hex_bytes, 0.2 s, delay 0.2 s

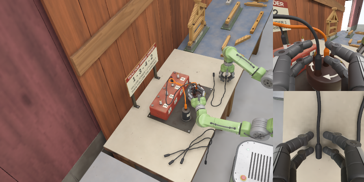R 440 1417 1344, 0 100 0, -96 0 26, 17, tips 19 -16 147, 18 17 147, -18 17 147, -18 -18 147. L 179 1273 1145, -6 -4 100, 100 1 6, 24, tips 19 20 146, 18 -20 147, -18 -20 146, -18 20 147. Base. Camera 1423, -12 73 68, 99 16 0

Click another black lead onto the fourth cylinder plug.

800800800800800800FD380082B8018007DD8018007F180080080F800800800800800800800D17800800800800800800800800800800800800800800800
